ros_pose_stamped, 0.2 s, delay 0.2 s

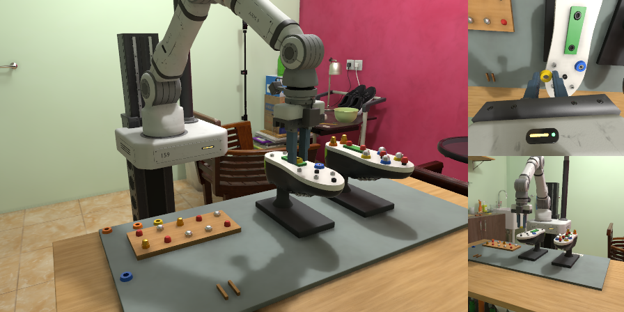R 661 89 204, -1 0 -100, -7 100 0, 23. Base. Camera 1236 -423 445, -82 49 -30, 52 85 -2
pose: {position: {x: 0.6610, y: 0.0892, z: 0.2043}, orientation: {x: 0.035, y: -0.999, z: -0.002, w: 0.004}}
gripper: {position: 0.0234}
base: {forward: 0.0000, left: 0.0000, turn_left: 0.000}

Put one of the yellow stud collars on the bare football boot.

pose: {position: {x: 0.6508, y: 0.1071, z: 0.1891}, orientation: {x: 0.055, y: -0.998, z: -0.002, w: 0.006}}
gripper: {position: 0.0000}
